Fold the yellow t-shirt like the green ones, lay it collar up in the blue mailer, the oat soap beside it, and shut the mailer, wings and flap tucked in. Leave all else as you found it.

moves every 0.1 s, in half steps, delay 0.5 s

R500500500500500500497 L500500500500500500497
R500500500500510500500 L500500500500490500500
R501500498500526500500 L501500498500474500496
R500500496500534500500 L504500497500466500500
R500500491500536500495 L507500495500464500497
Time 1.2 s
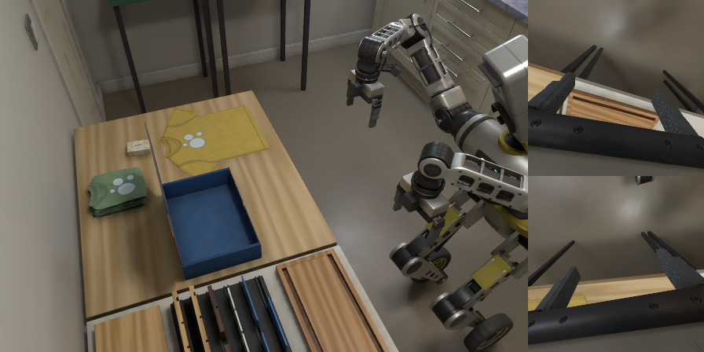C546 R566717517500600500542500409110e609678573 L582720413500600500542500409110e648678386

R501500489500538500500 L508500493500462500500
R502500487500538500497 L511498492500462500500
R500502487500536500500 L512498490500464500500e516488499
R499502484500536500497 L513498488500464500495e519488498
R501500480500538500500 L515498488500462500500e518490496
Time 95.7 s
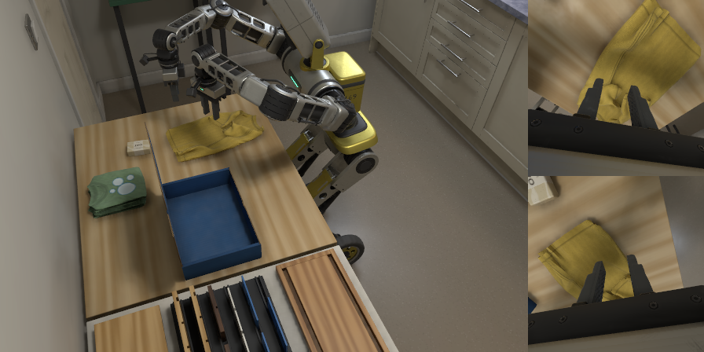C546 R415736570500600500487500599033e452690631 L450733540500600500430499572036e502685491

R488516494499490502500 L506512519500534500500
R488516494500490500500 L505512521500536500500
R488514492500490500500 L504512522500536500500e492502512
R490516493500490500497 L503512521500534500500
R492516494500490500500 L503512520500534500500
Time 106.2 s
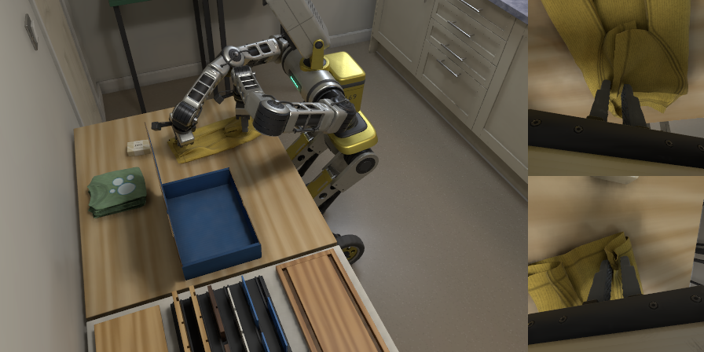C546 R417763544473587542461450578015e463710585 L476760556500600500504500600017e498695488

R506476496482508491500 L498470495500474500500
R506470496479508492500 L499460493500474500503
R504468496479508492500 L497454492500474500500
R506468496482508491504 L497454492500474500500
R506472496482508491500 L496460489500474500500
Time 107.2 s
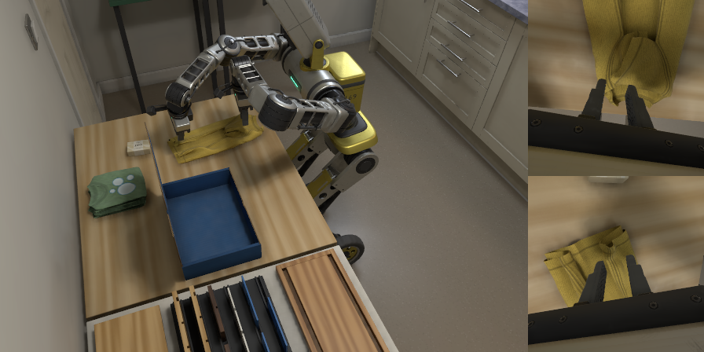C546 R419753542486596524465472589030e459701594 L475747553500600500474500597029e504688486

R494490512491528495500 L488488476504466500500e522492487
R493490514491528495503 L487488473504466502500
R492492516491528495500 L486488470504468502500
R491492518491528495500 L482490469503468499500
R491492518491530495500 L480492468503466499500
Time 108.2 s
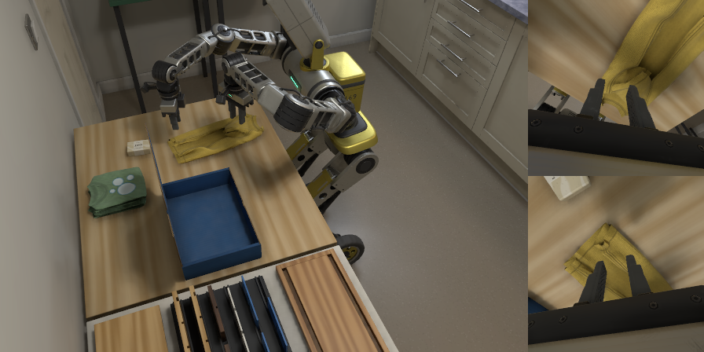C546 R417746547501600505509495599030e454698606 L469739540498600505422495563032e514686479

R495498506491528495500 L471496478504466500500
R496498503491526495500 L471500481504470502500
R497498501495516497500 L483500489502482501500
hold
L500500500
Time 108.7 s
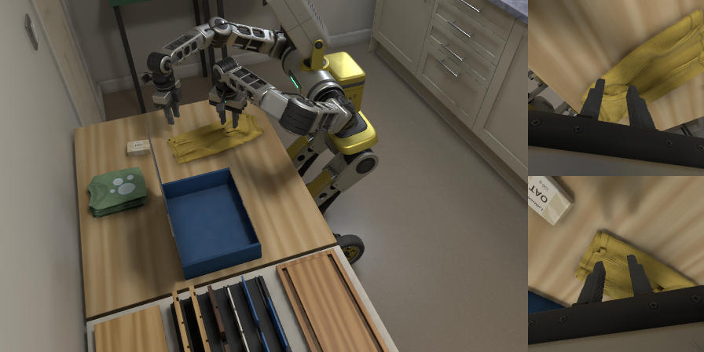C546 R415745551506600494536503593033e451697614 L463737532496600508406494534032e516686477

hold
R501500498500502500500 L497500501500498500503
R501502498499510497500 L491504500501488498500
R502506496500520496500 L480510499504478497500
R500510496502524496500 L464518495505472498500
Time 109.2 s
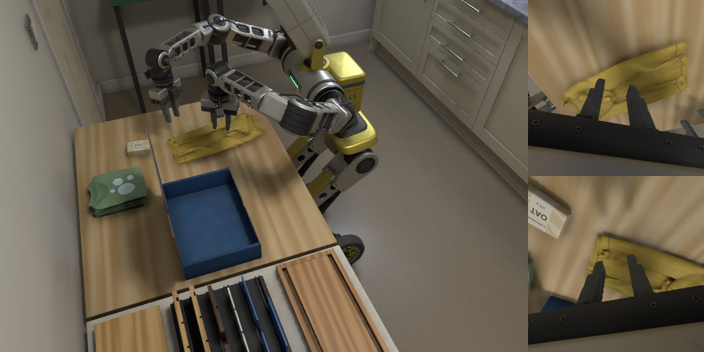C546 R414744552507599488550507587033e451697617 L458737529494599509402493516032e516687477

R502514492502524496503 L452524493504470500500
R501518489500524496500 L441530493503472499500
R501522489500524496500 L435534492504472497500
R501524489500524496500 L431540490505472498500
R503524490502522496500 L433540491505472498500
R503524490502522496500 L438538493504472500500
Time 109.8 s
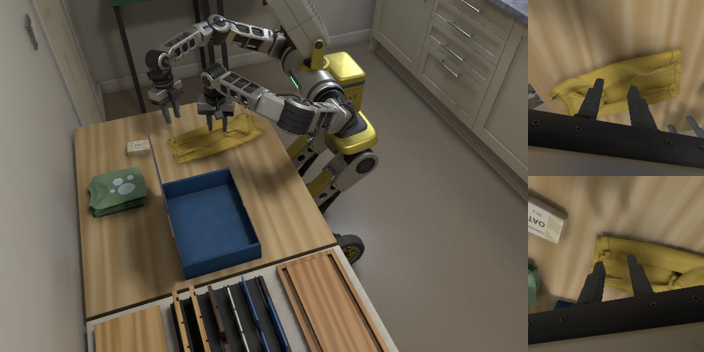C546 R414746550508599488564504577036e451697617 L451740528494599511400494496035e512688479

R503524490500524496500 L445538493504470500500e469516522
R502524492500524496500 L458534494504472500500
R500522496500522496500 L472530497504474500500
R502522496501514498500 L487528500503484499500
R500522500 L496526500
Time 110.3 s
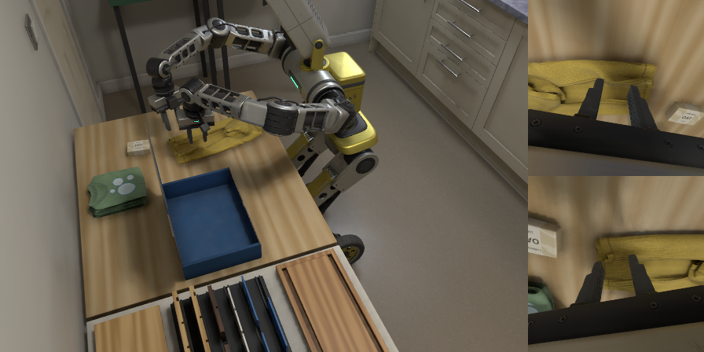C546 R415752548509599487578501562036e450700615 L434750526493599513404497472035e501694485

R500524500 L499524502
R500526500 L499524502
R500524500 L500522500
R500520500 L500520500
R500514500 L500514500
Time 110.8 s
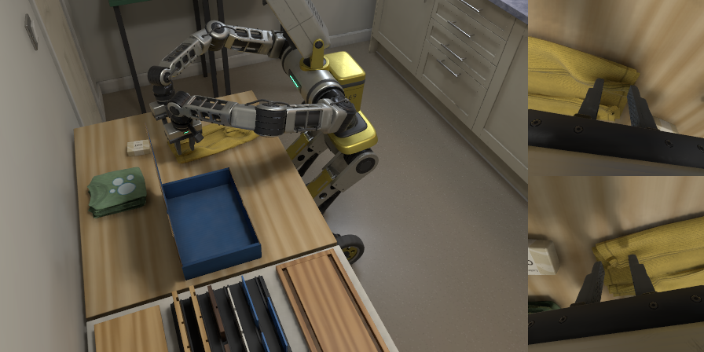C546 R415759546509599486588499547036e449702615 L426759525491598515412499452035e497698488

R500510500 L499510502
R500506500
hold
hold
R500504500500500500497 L500504500
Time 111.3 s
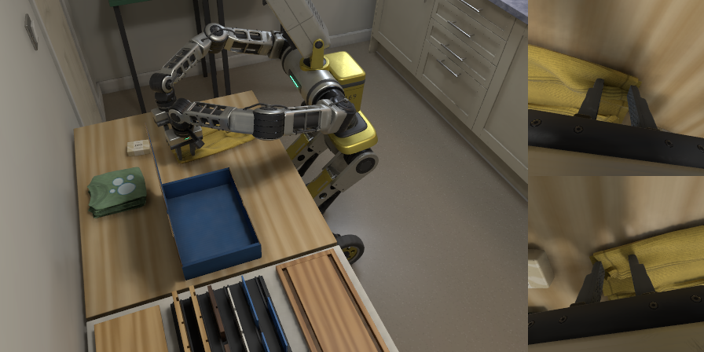C546 R415765546509599486588499547036e448704615 L426765525491598515412499453035e496700487

R500506500500500500495 L500506500500500500495
hold
hold
hold
R500504500500500500495 L500504500500500500496
hold
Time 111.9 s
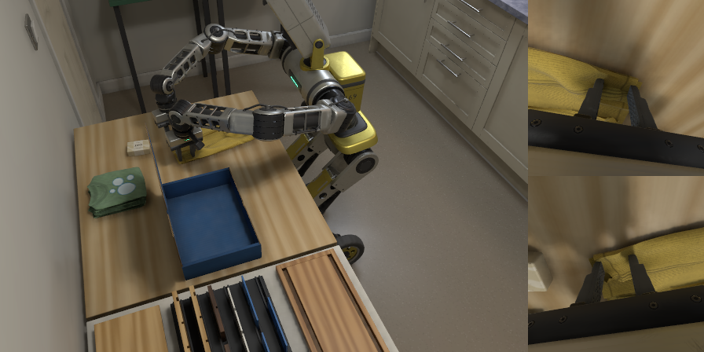C546 R415765546509599486588499547031e448705615 L426765525490598515412499453032e496700487

hold
R500504500501500498496 L500504500501500498495
hold
hold
hold
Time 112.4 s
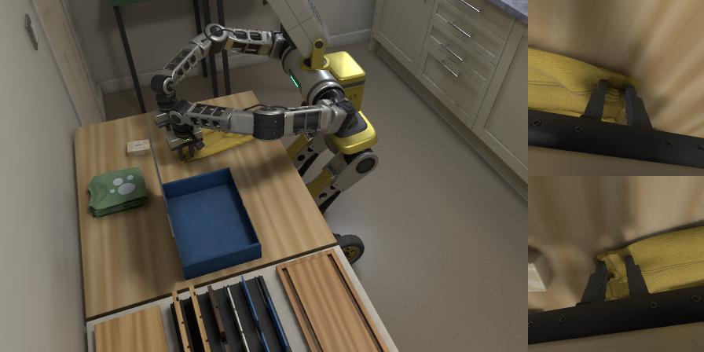C546 R415765546509599485588499547026e448704615 L426765525490598515412498453027e496700487

R500504500500500500495 L501504498500500500496
hold
L500504500498500499497
hold
R500504500500500500495 L500504500500500500497
hold
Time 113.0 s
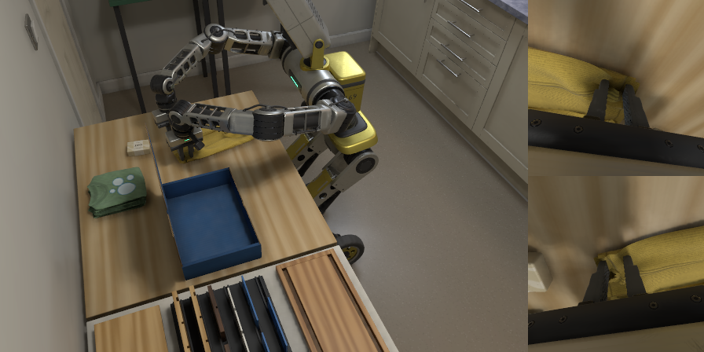C546 R415765546509599486588499547017e448705615 L426765525491598515412499453018e496700487

hold
hold
R502504501501500498497 L500504500500500500497
R502504501501500498497 L500504500500500500497
R500506500500498500497 L501504498500498500497
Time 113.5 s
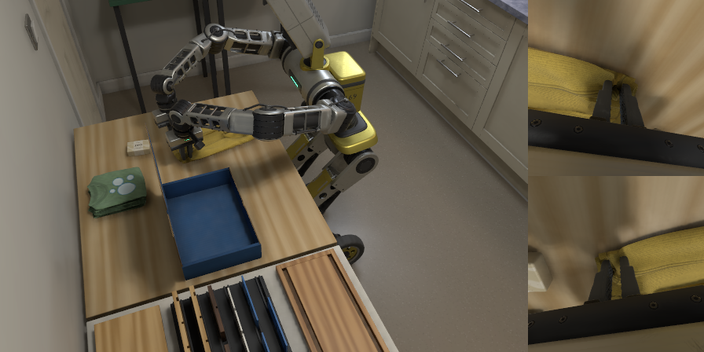C546 R415765546509599485588499547013e448704615 L426765525490598515412499453013e496700487

hold
R500504500
hold
R500504500498500499495 L500504500
hold
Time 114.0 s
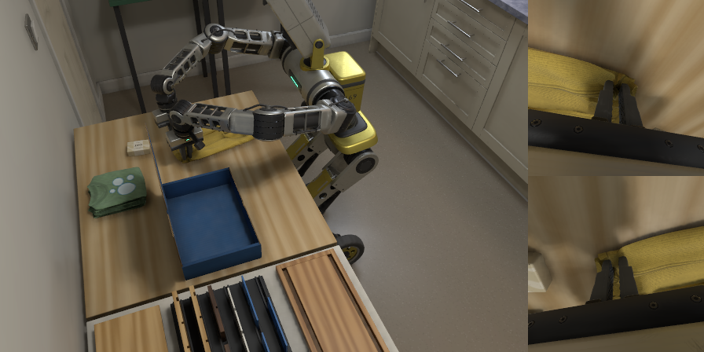C546 R416765546509599486588499548005e448704615 L426765525490598515412498452006e496700487

R500506500
hold
hold
hold
hold
hold
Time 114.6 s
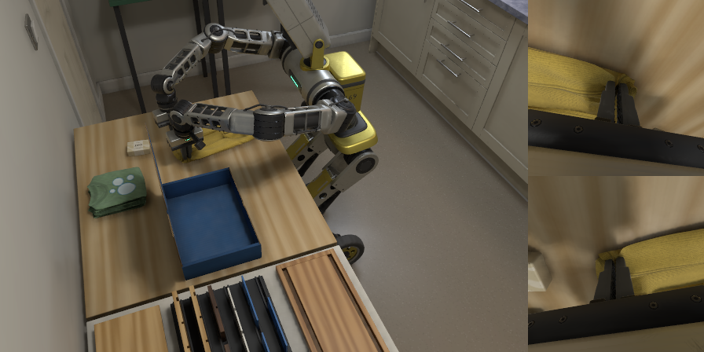C546 R416765546509598485588499548004e448704616 L426765526490598515412498452006e496700487

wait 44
R502500501499500502500 L502500501499502502500
R504494502498500504500 L504494502498504504500
R507484504496500504500 L508484502497502505495
R510474503495498506500 L509474505496502507500
R512466506495498506500 L512468506496502507500
R514466507496498504500 L516466508496502507500
R514468507496500504500 L516468508496502507500
R516468508496500504500 L516470508497504505500
R518470509496498504500 L518470509497504505500
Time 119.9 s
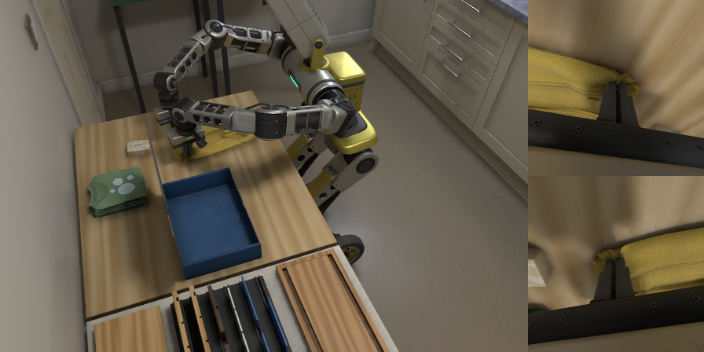C546 R417762547506598482587504548004e448701620 L427762526486598513412494454003e498697486

R520472510495498506500 L520470510496504507500
R523472512495498506500 L523472512496504507500
R525472513496500504500 L527472514497504505500
R527474514497500505500 L529474514496506507500
R529476514497498505500 L529476513496506507500
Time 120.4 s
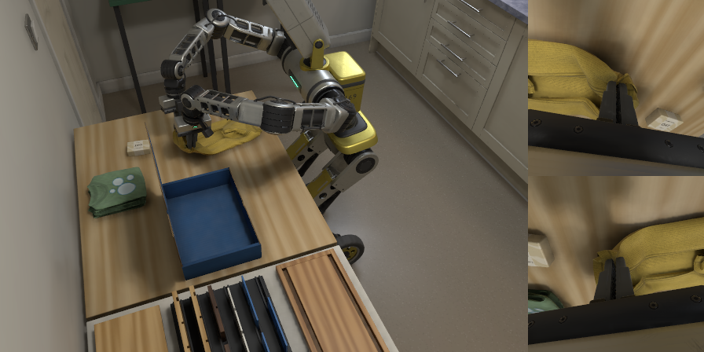C546 R422753549501597477586511549004e450694627 L432752529480597510411486457003e503691484

R529478514496498504500 L530480515496504507500
R529484514496498504500 L530484515496504504500
R529488514496498504500e515480528 L530488515496506504500
R530490515496498504500 L530490515497508505500
R533492514497498505500 L532492516497508505500
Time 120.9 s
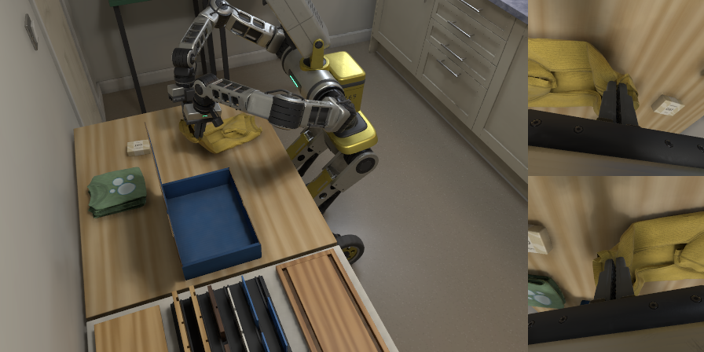C546 R428746553496596474585517549004e452688636 L439746532474596508410479461003e509685483

R532494516498498504500 L534494517496506504500e521482504
R532494516498496504500 L534494517496506504500
R532494516496496503500 L534494517496506504500
R533496514496498504500 L532496516497508505500
R530498515 L532498516498508504500
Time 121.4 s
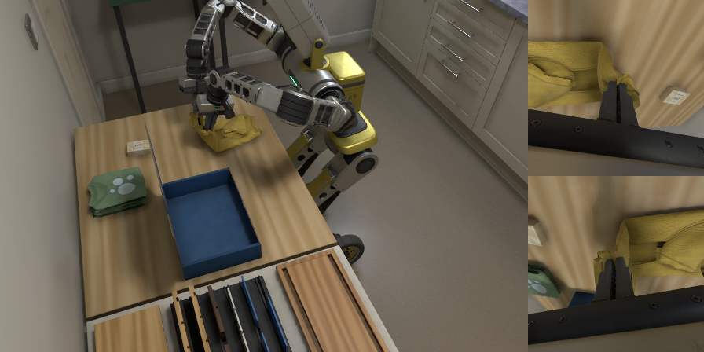C546 R437742557492595470584523550003e456683644 L448742537469595506410473467003e515682482

R530502515498498504500 L532502516496508503500
R530506515498496504500 L530504515496508503500
R529510514 L530510515496510503500
R529512514497498501500 L530514515496510503500
R529516514497496501500 L529516514496508503500
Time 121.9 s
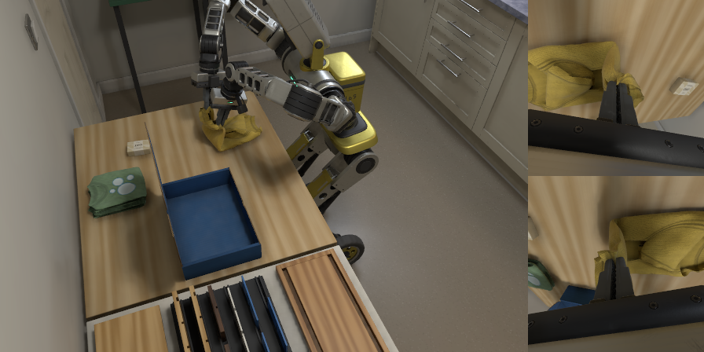C546 R446741562489594467582527551003e459681651 L457741541466594505409468474003e520678482

R527518514 L529516514496508503500
R526518511499498502500 L527518514496510503500
R523518512498498504500 L525520513496510503500e508480515
R523520512 L524520514496508503500e520460532
R522522514499498502500 L524520514497506501500e525452544
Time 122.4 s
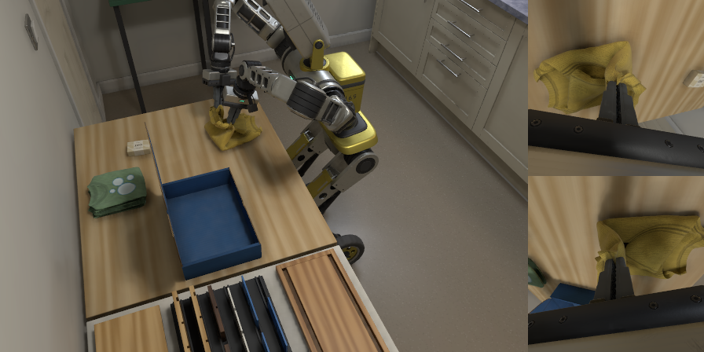C546 R454744566489593465579530553003e461681656 L465744546463593505408465482003e521676483

R523524512 L525524513498506499500e527452552
R523524512500498500500 L525526513497508501500e528452559
R523524512 L525526513497508501500e527456565
R521526511500498500500 L523524512497506501500e525462566
R518524509 L520522510496506500500e518470561
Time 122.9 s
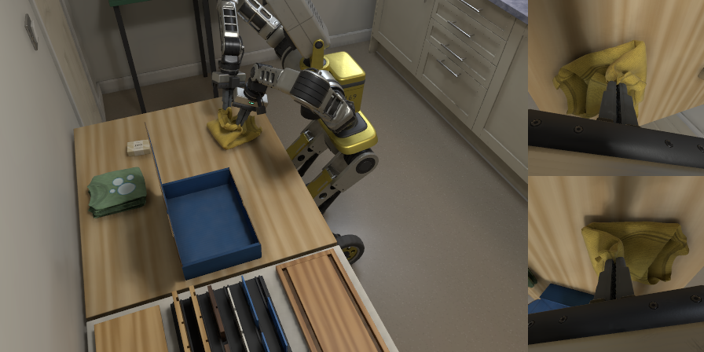C546 R460749569487592463578532554003e462681659 L472749549462592505408462491003e525669489

R516520508502498501500 L514520507496508498500e514478552
R512514506502496501500 L511514505498508499500e508488533
R507510504 L507510504497506501500e501494516
hold
R500502500499500502500 L502502501500502500500
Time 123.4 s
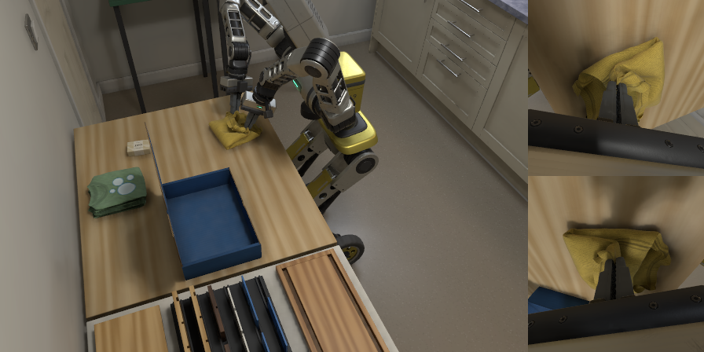C546 R467757572488592463577532555003e462681660 L479757553462592504408462498003e532658507

hold
hold
hold
hold
hold
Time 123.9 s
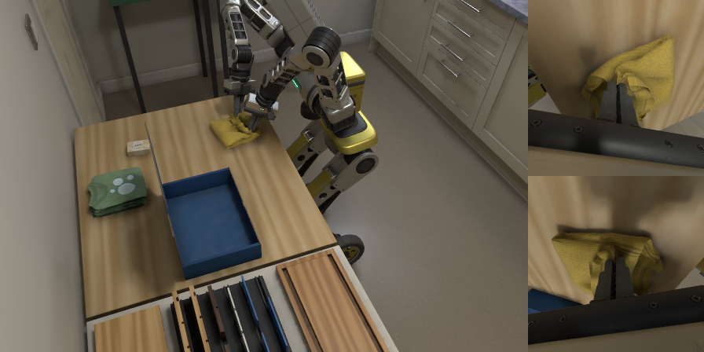C546 R468759573488592463576533556003e462681659 L480759554462592505408462502003e532656512

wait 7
R502498501501498498510 L500498500500502500510
R502498501503498499513 L502498501501502498513
R502498501503498499500 L502498501499502497500
R502496501501496498508 L502496501499504497508
R502496501501496498500 L504496502501504498500
R502494501503498499500 L502494501502502496500
R499488502504500496500 L500488500503498495500
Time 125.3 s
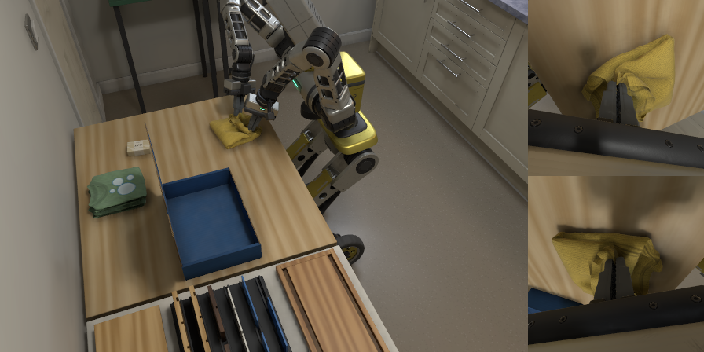C546 R468758573489593464576532557017e462681659 L480758554462592505408462503016e532656510

R497480501506502492500 L498480499505496491503
R496470500507502490500 L496470498505496489500
R492464498507502490504 L496464496508496488500
R490462497505502489500 L495462493508496488500
R488462496505502489504 L491464491505496489503
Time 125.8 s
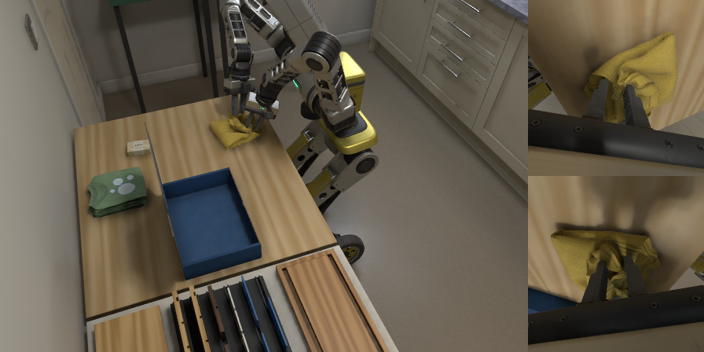C546 R469757574490593466575529559024e462681659 L481757554465593506407465504024e532658506

R486470497507502490500e501492489 L488470492505496489500
R487482495507502490500 L487480491505494489500
R483492494510504489500 L484492487506492488500
R478498491511504488500 L480500486508488484500
R474502485511504488500 L475502483509486482500
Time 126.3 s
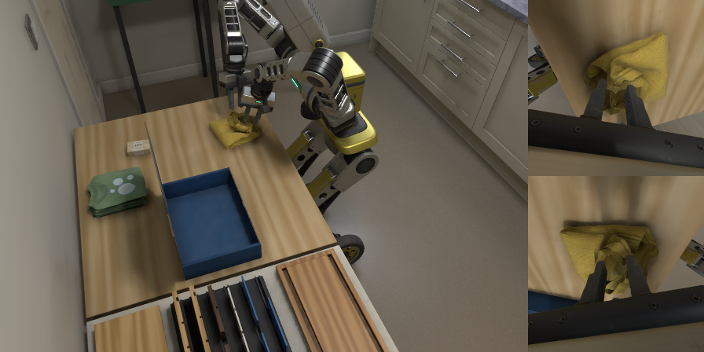C546 R467748573499596472578518559030e462682659 L480748553474596511403474499030e532663494

R471502483511504488503 L469502482507486481503
R467502481509504487500 L466502478506486483500
R465504480509502487500 L464502477508486484500
R466504478511502488500 L466502478509484482500
R468502479511504488500 L467504481507486481500
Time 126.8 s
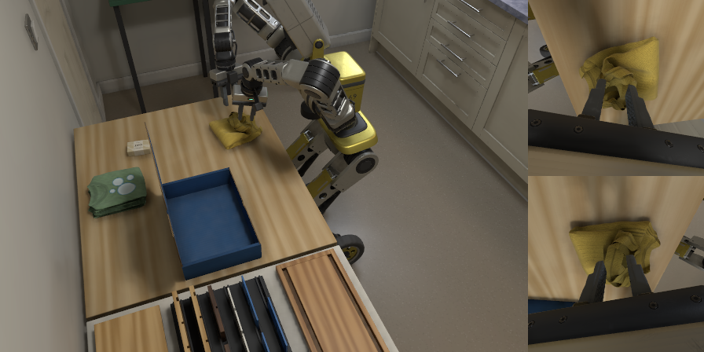C546 R462744571509598480581505558030e459681653 L475744549486598516401487489030e528668489

R472504484511504488500 L471504486506486483500
R478506486511504488500 L475506487508486484500
R483514489510504489500 L481514488505490487500
R487522491506502492500 L485522490504494488500
R488532492505502494500 L488532494503494490500
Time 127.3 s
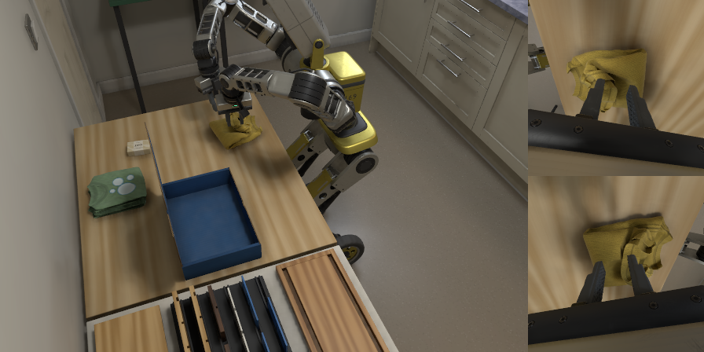C546 R453745566521597490583488555033e455685641 L466745543500597523403506475033e519674486

R488538492508504493500 L489538495503494490500
R492534494508504493500 L491534495503494490500
R495524497505502494500 L495524497502496492500
R498512499 L498512499502498496500
R500504500 L500504500501498498500
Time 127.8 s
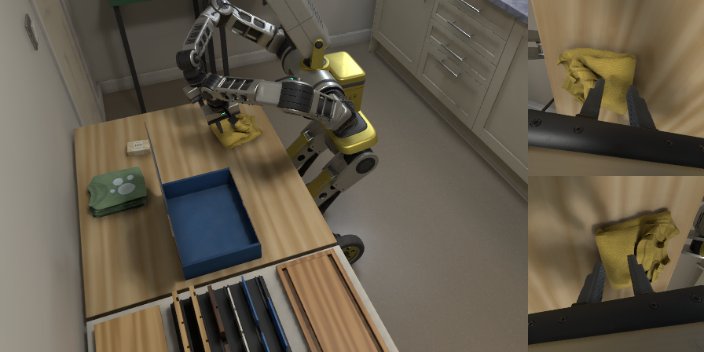C546 R447749562530595497582475551033e451690632 L461749540511595529408520467033e512679486

hold
hold
R500504500 L499504502500500500503
R500510500 L499510502
R502518501 L502516501
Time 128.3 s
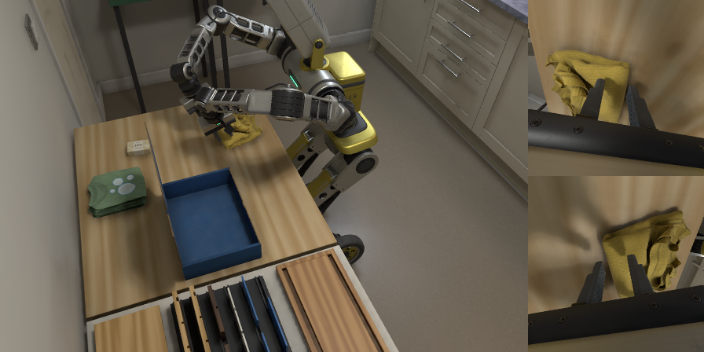C546 R446756561535594501582469548033e450694628 L459756539516594531411528464033e509683486

R504522502500500500503 L502522501
R504524502 L502524501
R501524503 L502524501
R501520503 L502520501
R502516501 L501516503
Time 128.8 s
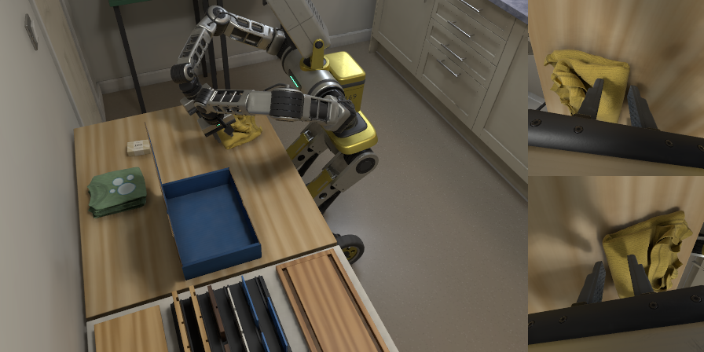C546 R446757561535594501582469548033e449694628 L459757540516594531411528464036e508683486

R502510501 L501510503
R502504501500500500496 L502506501500500500496
R502502501 L502504501
R504502502500500500492 L504502502500500500496
R505502503 L504502502
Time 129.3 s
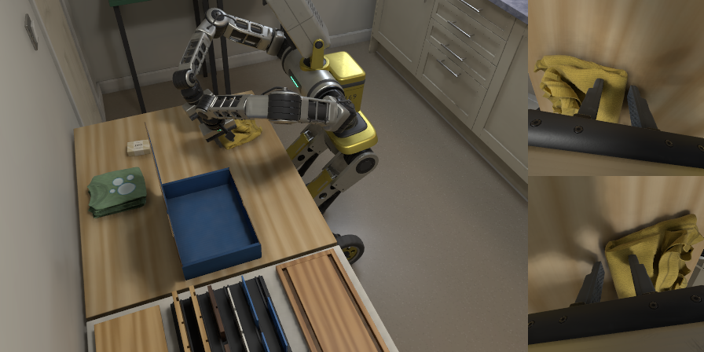C546 R447763562535594501582469548036e448697628 L459763540516594531411528464036e506685486

R504500502500500500496 L504500502500500500496
R504500502 L505502503
R505502503500500500496 L505502503500500500496
L504502502
R504502502500500500494 L504502502500500500494
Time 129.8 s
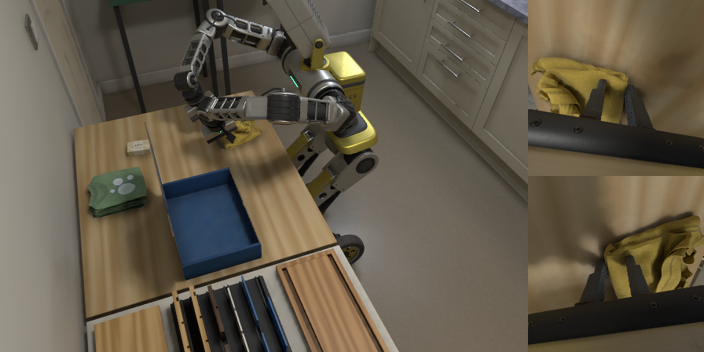C546 R448764562535594501582469548028e448697629 L460764541516594531411528464028e506686486

R504502502 L504502502
R503502504500500500495 L504502502500500500495
R503502504 L504502502
R504502502502500501496 L504502502500502500496
L504502502
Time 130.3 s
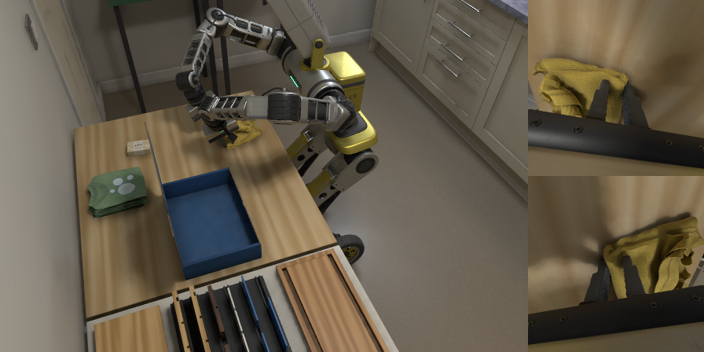C546 R449765563535594501582469548015e448696630 L461765541516594531411528464015e507685486

R502504501 L503504504500500500500
R503504504
L502502501
L502502501
hold
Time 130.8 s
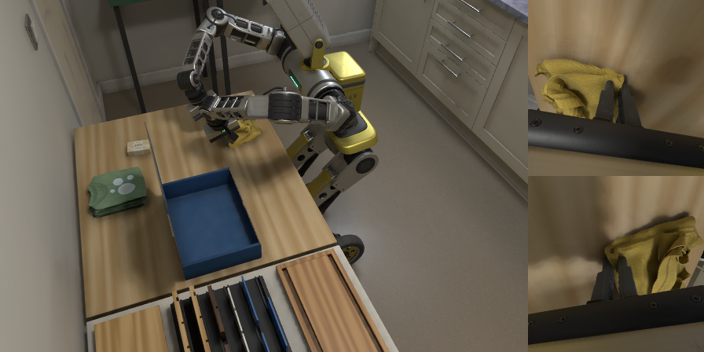C546 R449764563535594502582469548008e449696630 L462764542516594531411527464008e507685486

hold
R502498501499500502500 L502498501499502502500
R504490502498500504500 L504490502497502505500
R504480504497502505500 L505480503496502507500
R506470505495502506500 L507470504495502506500
R507460504495500506500 L506460505495502506500
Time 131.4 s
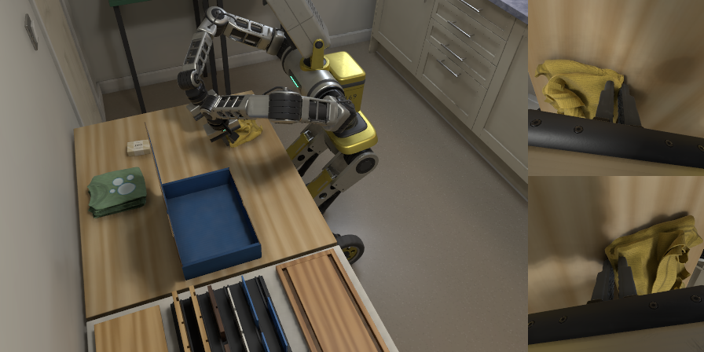C546 R450764564534594502582469548008e449696630 L462764542516594531411527464008e507685486

R509456505497500505500 L508456506497502505500
R509456505497502505500 L509456505497502505500
R507456504497502505500 L507454504496504507500
R506454505497502505500 L504454504496504507500
R504452504496502507500 L505454503496502507500
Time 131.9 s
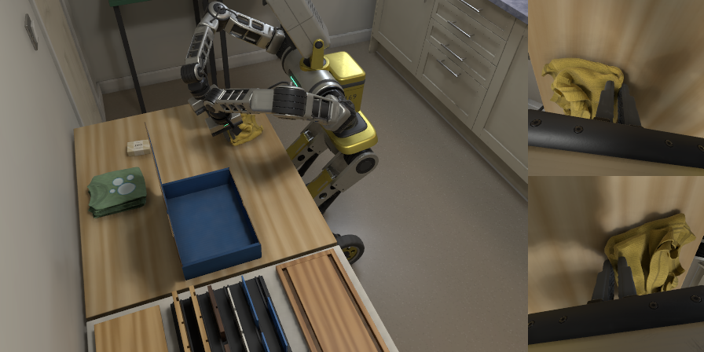C546 R451758564530595498584475548008e451691635 L464758543511596527409521465008e511680487

R505450503496502507500 L504450502496502507500
R507448504496502507500 L504448502495502506500
R505446503496502507500 L504446502495502509500
R505446503496502507500e523472512 L504446502495502509500
R502448501496502507500e524474510 L500450500495502509500
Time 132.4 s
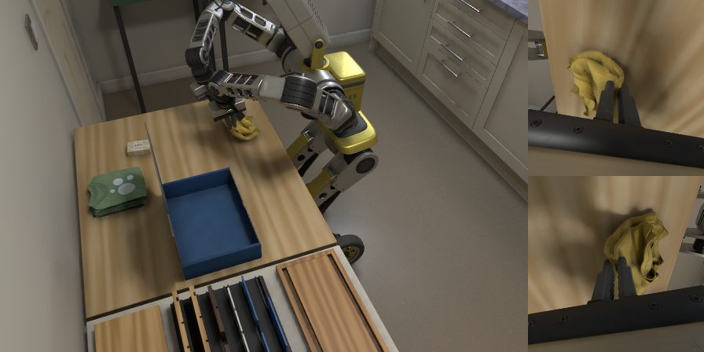C546 R453745566524597495586481547008e455685639 L465745544505597524407514466008e518674488

R499452502496502507500 L497452501496504507500
R496454500495502509500 L494452499496504507500
R492454498495504509500 L490454497496504507500e512484515
R490454497495504509500 L485454495496504507500e507486517
R487454495495504509500 L479454494496502507500
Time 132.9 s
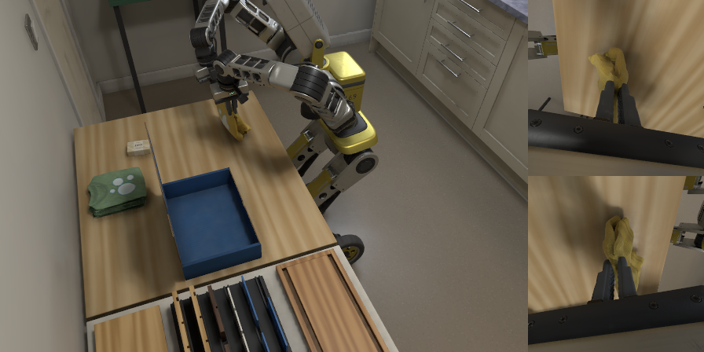C546 R454730566517598490588489546008e460678642 L466730544498598520406505467008e524669490

R483454494495506509500 L475456492496504507500
R482458495495506511500 L473458491496504507500
R482462495496504512500 L473462491496504507500
R485468495497504510500 L478468491496504507500
R488478494495504509500 L481478493496504507500
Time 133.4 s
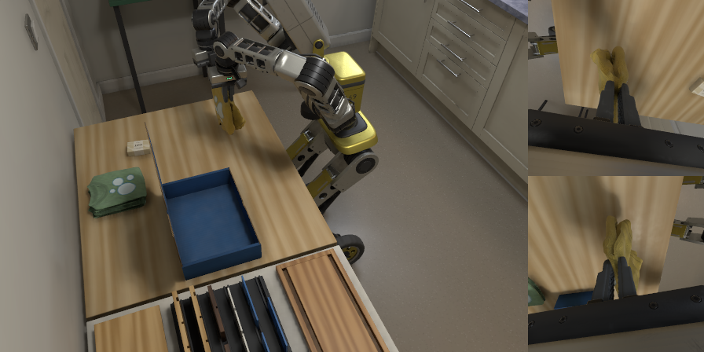C546 R452716566508599485590499543007e465673643 L462716543491598516404497471008e527666493

R490486497495504509500 L487486495496504507500
R496492500497504505500
L498498499
hold
L500500500
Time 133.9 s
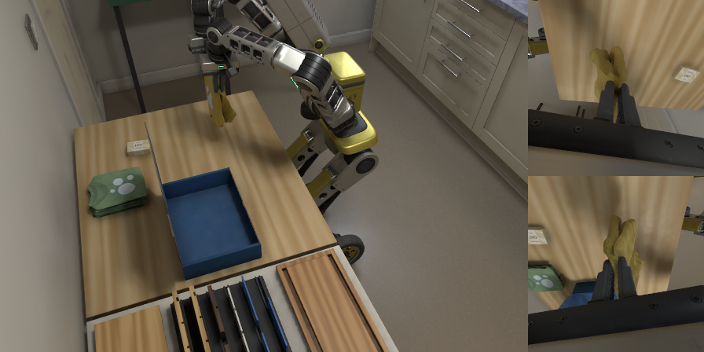C546 R448707564498598481592510539007e468670642 L456707541486598513404489475008e525665496

hold
hold
hold
hold
hold
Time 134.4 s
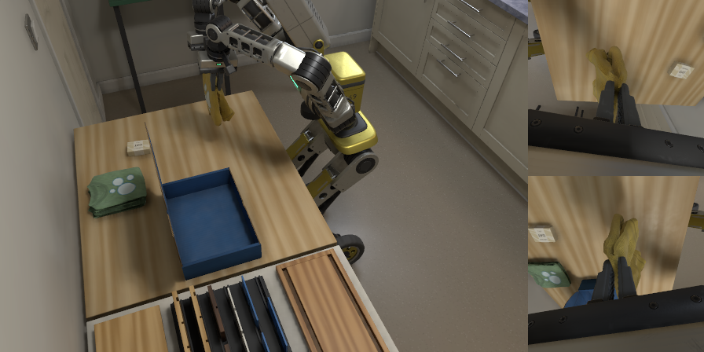C546 R447707564496598480592511537007e468670643 L455707541485598513404488475008e525665497

hold
B500500499
B499500494
B497500485
B494500475
R499500502 B492500466
L501500503 B491500457
R499500502 B490501449
L499500502 B488501442
B487501436
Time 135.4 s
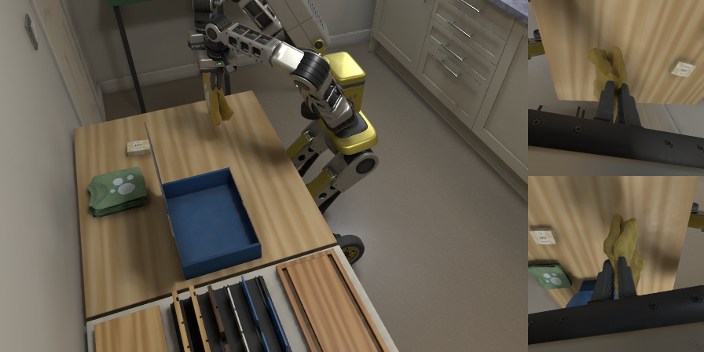C546 R447707568496598480593511535007e472670646 L455707544485598513403488478007e522665498

B486501431
B485501427
R502500501 B484501424
B483501421
B483501420
